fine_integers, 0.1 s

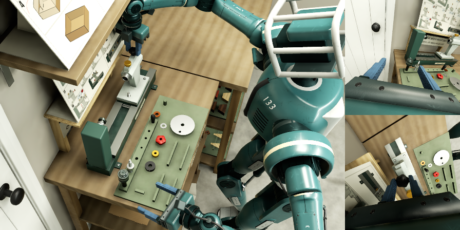R 544 -281 276, 1 0 -100, -88 48 -1, 33. L 445 257 196, 83 -49 -26, -51 -86 -1, 86. Base. Camera 406 776 1324, -1 -59 -80, -100 -3 4
54405,-28134,27594,-15935,27025,-53,3265,44501,25702,19621,21907,-6156,16816,8588,0,0,0

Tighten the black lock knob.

54401,-28106,27606,-9050,30022,-23,2677,44498,25711,19635,21905,-6150,16819,8588,0,0,0
